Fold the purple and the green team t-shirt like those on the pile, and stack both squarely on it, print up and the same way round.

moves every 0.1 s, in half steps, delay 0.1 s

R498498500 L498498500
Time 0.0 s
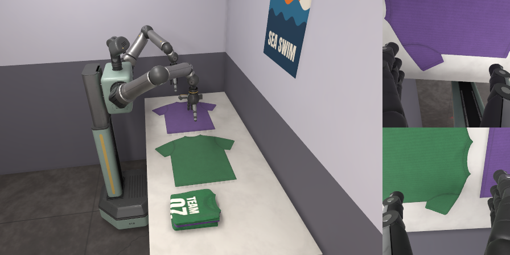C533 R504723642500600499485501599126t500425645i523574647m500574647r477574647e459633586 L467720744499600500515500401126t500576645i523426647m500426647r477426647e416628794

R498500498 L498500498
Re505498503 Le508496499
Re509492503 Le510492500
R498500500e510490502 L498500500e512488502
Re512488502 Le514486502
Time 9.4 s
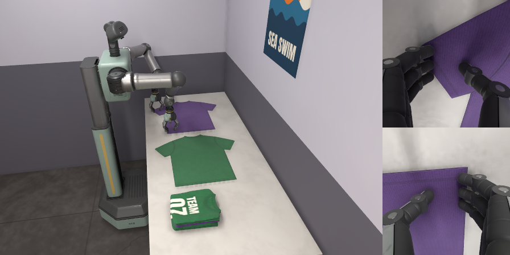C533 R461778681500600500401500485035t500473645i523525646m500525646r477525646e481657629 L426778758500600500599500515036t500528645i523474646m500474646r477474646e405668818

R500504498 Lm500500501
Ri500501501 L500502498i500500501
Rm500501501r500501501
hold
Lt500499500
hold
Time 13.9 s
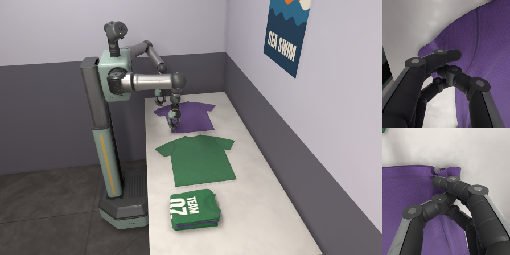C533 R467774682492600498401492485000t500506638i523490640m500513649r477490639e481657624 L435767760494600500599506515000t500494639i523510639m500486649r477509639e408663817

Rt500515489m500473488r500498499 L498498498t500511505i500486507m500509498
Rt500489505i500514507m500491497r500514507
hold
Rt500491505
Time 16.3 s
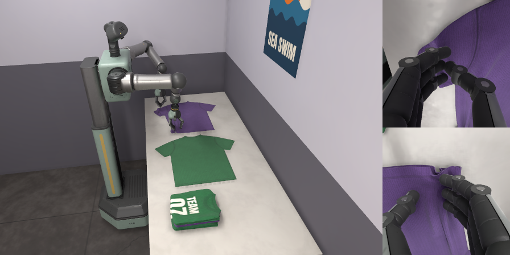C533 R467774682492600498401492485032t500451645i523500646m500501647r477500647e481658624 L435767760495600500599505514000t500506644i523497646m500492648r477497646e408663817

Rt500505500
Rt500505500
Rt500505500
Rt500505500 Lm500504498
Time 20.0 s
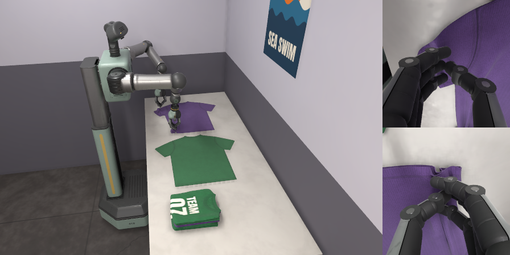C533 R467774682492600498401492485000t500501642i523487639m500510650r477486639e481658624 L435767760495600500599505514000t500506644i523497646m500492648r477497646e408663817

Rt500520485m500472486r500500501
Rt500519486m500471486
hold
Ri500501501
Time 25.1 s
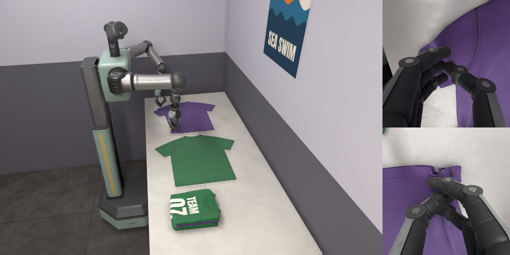C533 R467774682492600499401492488000t500505641i523485639m500514651r477485638e481658624 L435767760494600500599506511000t500506644i523497646m500492648r477497646e408663817

R497492496500520498500 L493498497498520500500
R498492498500524500500 L493498497498524500500
R498492498500526500500t500517486m500472488r500501501 L493498497498526500500m500503499
R498492498498526498500t500507493i500513505m500482491r500513506 L493498497498526500500t500508501i500491501m500494500r500491501
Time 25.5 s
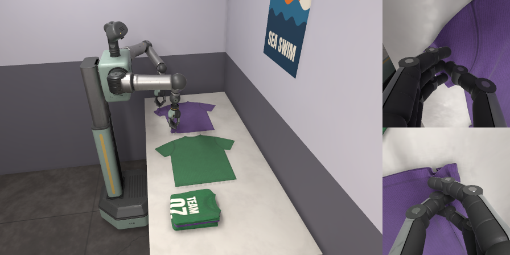C533 R467773682493600500400493505000t500505641i523485639m500514651r477485638e481658622 L434767759494600499600506495000t500506644i523497646m500492648r477497646e407663818

R498492498498528498500t500482503i500537509m500508497r500538510 L493498497498528500500t500525503i500477502m500482501r500481502
R498490498500530498500t500456505i500550508m500522497r500549508 L493498495498530500500t500536501i500465500m500469499r500469501
R497490496500530498500t500454504i500540504m500527497 L493498495496530501500t500532500i500473500m500474499
R497492496500532498500t500466502r500523500 L493498495496532501500i500479499m500480498r500479499
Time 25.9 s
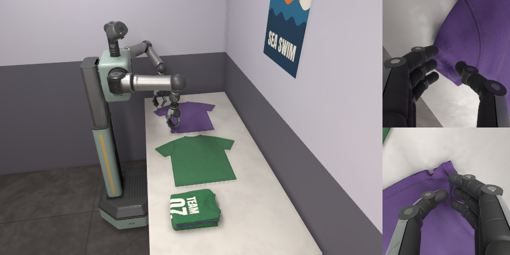C533 R467771682494600500404494526021t500485645i523521648m500524649r477520648e481659620 L433767759493600498596506473038t500528646i523474648m500473648r477477648e407663818

R498494498500532500500t500480498i500514499r500515499 L493498497498532500500r500487499
R498492498500532500500t500492498e502500500 L493498497498532502500t500504499
R498492498498534498500t500496499r500506499 L495498497496534503500e510492496
R498492498498534498500 L495498497496534501500
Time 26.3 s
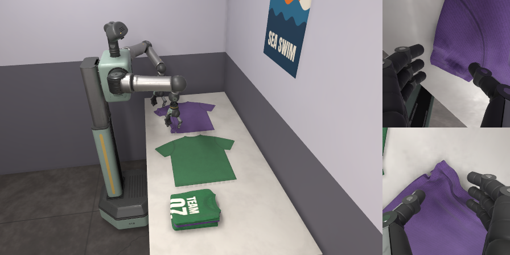C533 R467769682495600501413495549065t500458645i523539647m500541647r477540647e481660619 L432767759491600497587506451066t500543645i523460647m500459647r477460647e407663818

R498494498500534498500 L493498497496534501500
R495494497500534498500 L491498495496534501500
R495492497500534498500 L493498497498534500500m500501500
R495494497500532498500 L493498497498532500500
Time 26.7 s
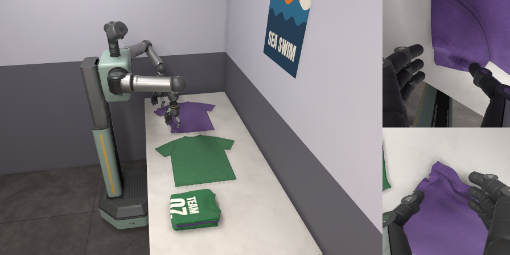C533 R467768682497600501429497570066t500457645i523540647m500541647r477541646e481660618 L431766758490599497571505429067t500543644i523459647m500458647r477460647e407662818

R496494499500532498500 L493498497496532501500
R496494499498532498500 L493498495496532501500
R493494497498532498500 L493498495498530500500
R491494497500530500500 L493498497498528500500
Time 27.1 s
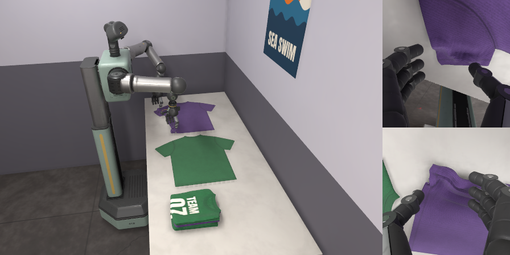C533 R466767682498600501448499586066t500457645i523540647m500541647r477541646e481662617 L429766758489599497551503414066t500543644i523459647m500459647r477460647e408662818

R493494497500528500500 L493498497496528501500
R491494497500526498500 L493498495496528501500
R490496498500524498500 L493498495498524500500
R491496497500522498500 L495498497498522500500
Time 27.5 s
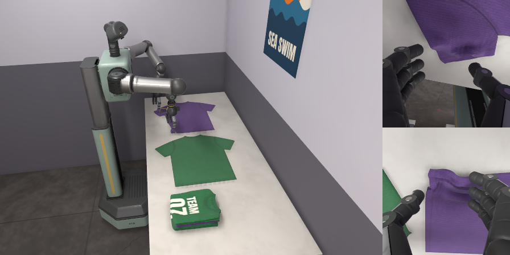C533 R465766681499600501467499594066t500457645i523540647m500541647r477541646e481663617 L428766757488599497532501405066t500543644i523459647m500459647r477460647e408662818

R493496495498522498500e501498504 L495498497498522502500
R493496497498520500500 L495498497500520502500
R496498499500516500500 L496498499500516500500
hold
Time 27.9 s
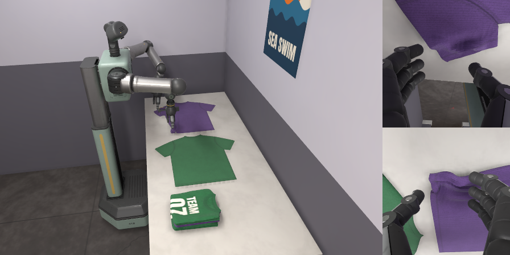C533 R464766681500600500483500598066t500457645i523540647m500541647r477541646e481663617 L428766757486599498517501401066t500543644i523459647m500459647r477460647e410662817

hold
hold
L500500498500500500500t500501501i500496500m500498500r500496500
Lt500509503i500481501m500490502r500485500
Lt500521503i500468498m500478502r500460495
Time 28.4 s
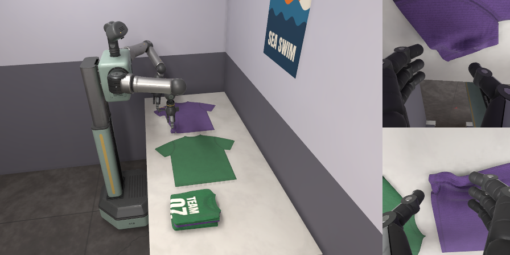C533 R463766681500600500485500599066t500457645i523540647m500541647r477541646e481663617 L428766757486599498515500401067t500543645i523459647m500459647r477459647e409662817

Lt500525501i500450487m500472500r500449488
Lt500523499i500459485m500476498r500457486
Li500471486
Lt500509498i500485490r500488491
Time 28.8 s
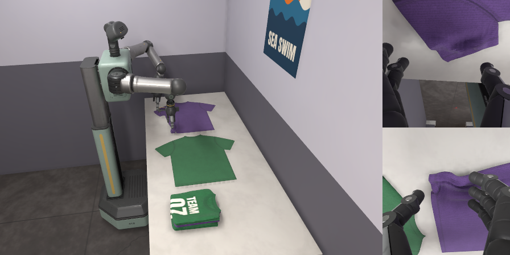C533 R464766681500600500485500599066t500457645i523540647m500541647r477541646e481663617 L428767757486599498515500401116t500566647i523413640m500432648r477411639e409662817

Lt500505498i500492494r500493494
Lr500496496
Rt500498500i500504500m500501500r500503501
Rt500490502i500515500m500509501r500514501 Lr500497497
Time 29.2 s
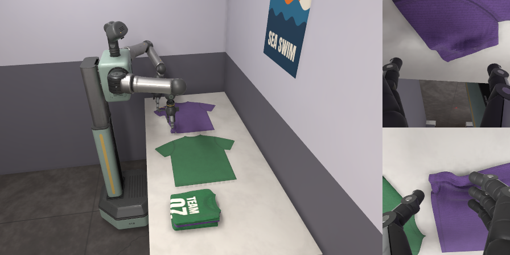C533 R464766681500600500485500599066t500457645i523540647m500541647r477541646e481663617 L428767757486599498515500401126t500574645i523398630m500426647r477400632e409662817

Rt500480503i500540495m500521502r500536498 Lr500496496
Rt500471500i500551488m500529500r500547490 Lt500501500r500496496
Rt500478499i500543486m500525498r500546483
Rt500486498i500524488
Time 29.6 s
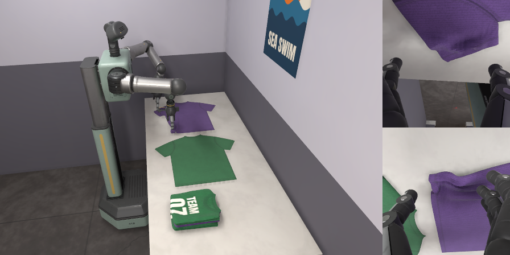C533 R464766681500600500485500599100t500441648i523574645m500559649r477572646e481663617 L428766757486599498515500401126t500575645i523398629m500426647r477401632e409662817

Rt500491498i500512491r500515490
Ri500507494r500507494
Rr500503497 Lr500496496
Rt500506499m500497500 Lt500496500m500503500
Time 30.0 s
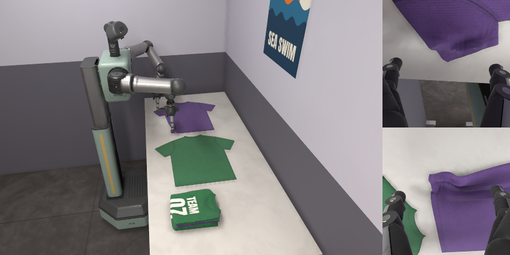C533 R464766681500600500485500599126t500426646i523600632m500574647r477601631e481663617 L428766757486599498515500401126t500576645i523398629m500426647r477401633e409662817

Rt500511500m500493500 L497498496t500492500m500507500
R500500500t500511500m500490500 L497500496t500490500m500510500e506494499
R500502500t500510500m500489500 L499502496t500489500m500510500r500496496
R500504500t500508500m500489500 L501502496t500490500m500510500
